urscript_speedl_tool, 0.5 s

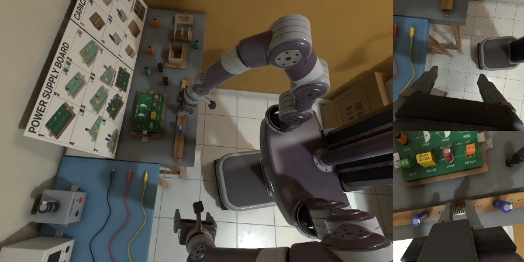R -21 741 360, -33 94 2, 7 0 100, 33. L 30 680 -58, -8 93 35, 99 13 -11, 94. Base. Camera 772, 6 94 33, 100 -6 0

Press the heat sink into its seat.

speedl(in_tool([0.013, 0.001, -0.018, 0.00, 0.00, 0.00]), a=5) # right
rq_move(255) # right
speedl(in_tool([0.000, 0.000, 0.000, 0.00, 0.00, 0.00]), a=5) # left
rq_move(0) # left
set_base([0.000, 0.000, 0.000])
